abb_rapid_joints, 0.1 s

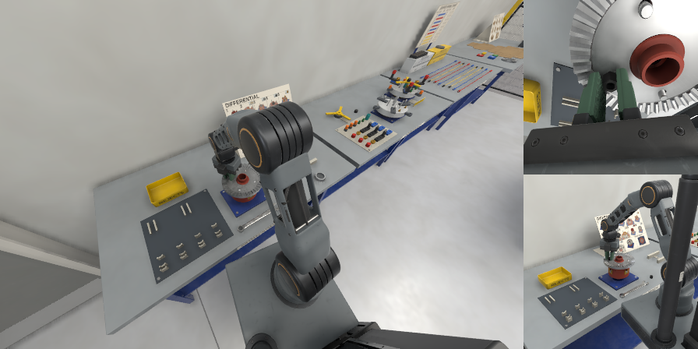R joints -11 23 108 0 48 58, 489 80 997, 1 0 -100, -73 -69 -1, 17. Torso joints 541. Base. Camera 10 137 1564, 58 -25 -77, -39 -92 0
MoveAbsJ [-10.7,23.3,107.8,-0.5,48.3,57.7], vmax, fine, tool0;
g_MoveTo 16.8;
Set_torso [541.3];
Set_base [0.0,0.0,0.0];

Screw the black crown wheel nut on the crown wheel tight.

MoveAbsJ [-10.8,23.3,107.8,-0.5,48.4,61.8], vmax, fine, tool0;
g_MoveTo 0.2;
